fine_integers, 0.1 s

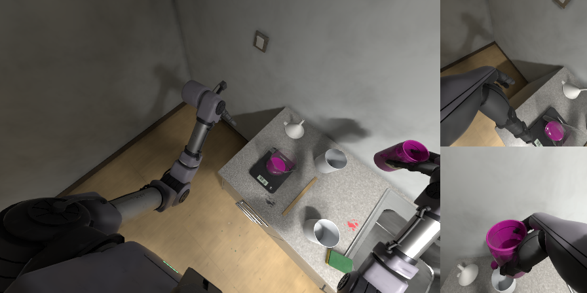R 672 -392 377, 36 55 -75, 84 -55 -1, 67, tips 14 7 127, 24 90 128, 5 89 125, -14 88 121, -37 88 109. L 541 195 299, 12 -71 -69, -48 -65 58, 96, tips 15 12 123, 26 -105 124, 5 -106 125, -16 -106 122, -40 -102 103. Base. Head 32 68. Camera 208 30 906, 31 20 -93, 53 -85 0
67221,-39211,37703,-23439,-12639,-8721,6737,1390,689,12656,2435,8984,12764,500,8869,12524,-1448,8821,12150,-3673,8832,10930,54117,19517,29871,23112,-5330,3884,9600,1503,1200,12308,2592,-10545,12443,500,-10621,12530,-1612,-10635,12168,-3972,-10203,10318,0,0,0,5572,11928

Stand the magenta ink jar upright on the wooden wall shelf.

67369,-43665,40612,-24646,-10905,-9312,5254,1632,3473,12451,2359,8140,12884,500,7467,12331,-1456,8805,12149,-3659,8878,10936,53907,19268,29874,23075,-5280,3808,9600,1500,1195,12310,2592,-10540,12445,500,-10616,12531,-1612,-10634,12168,-3972,-10201,10319,1,2,0,5571,11928
